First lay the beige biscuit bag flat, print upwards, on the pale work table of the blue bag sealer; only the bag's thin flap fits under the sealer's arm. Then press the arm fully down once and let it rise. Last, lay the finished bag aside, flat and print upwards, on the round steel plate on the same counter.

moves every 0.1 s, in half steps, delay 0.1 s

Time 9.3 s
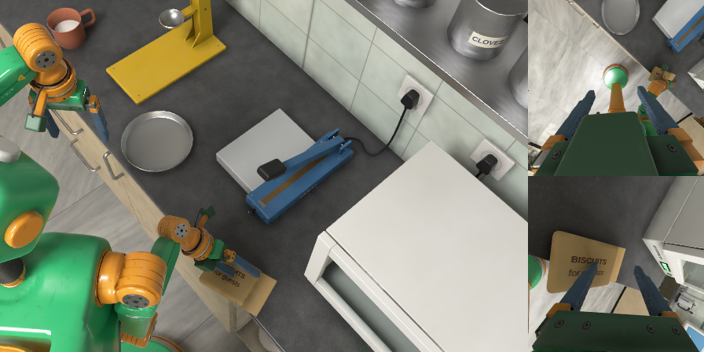C562 R501804346562576483574436479069e449765307 L424710381500600500600500495080e390672351

hold
hold
hold
R499498498
R498492497502496499500
R491484494501484494500
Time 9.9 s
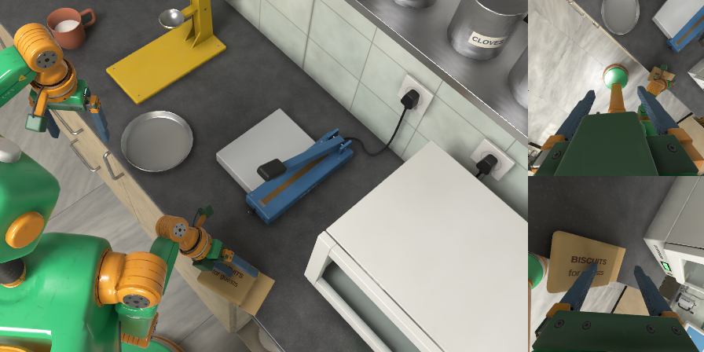C562 R501804346562577484574436479070e449765306 L425710381500600500600500495080e390672351

R483482487501472490500
R477488481503458486500
R470494478504446483500
R467496478503440482500
R463498478503438482500
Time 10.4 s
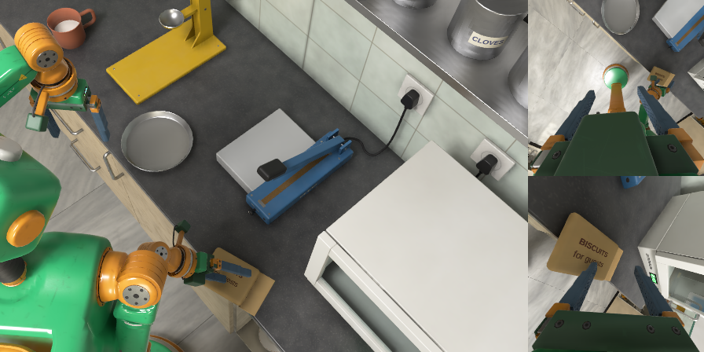C562 R496801342572569511569427505070e451754281 L425710381500600500600500495080e390672351

R461500479504438483500
R460502480504438483500e563428438
R463510483502440485500
R469522488502446485500
R479534497502452487500
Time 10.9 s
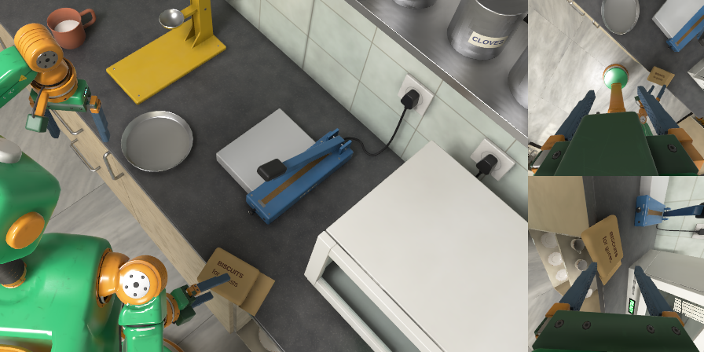C562 R487802336563556554543417535070e466738266 L425710381500600500600500495080e390672351

R487540501501460490500
R494534501500472493500
R496522500500484496500
R496510500499492498500
hold
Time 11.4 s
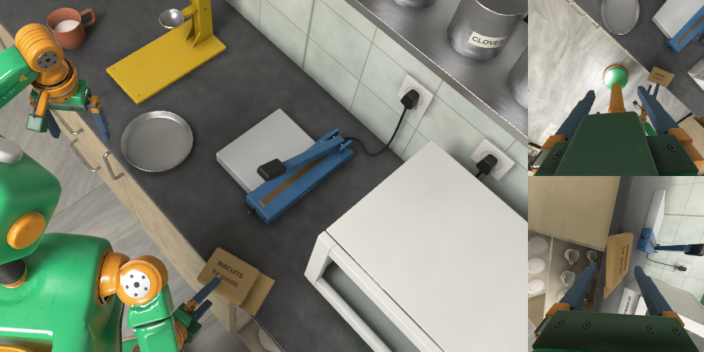C562 R484810337549550571525413543070e473740269 L425710381500600500600500495080e390672351

hold
R499500498
hold
hold
R498500501
hold
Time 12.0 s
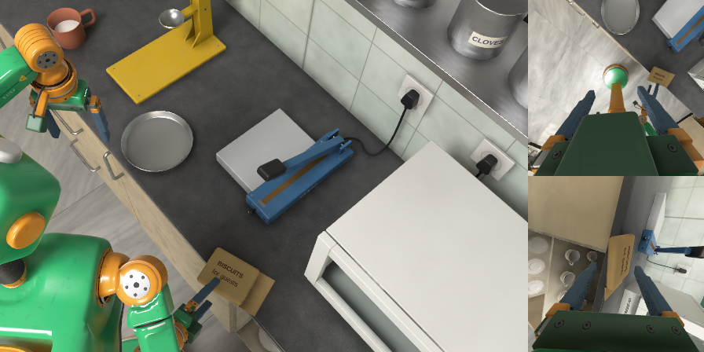C562 R484810337549550571525414544070e473740269 L425710381500600500600500495080e390672351

hold
hold
R501500506502500499500
R505502516
R509506523
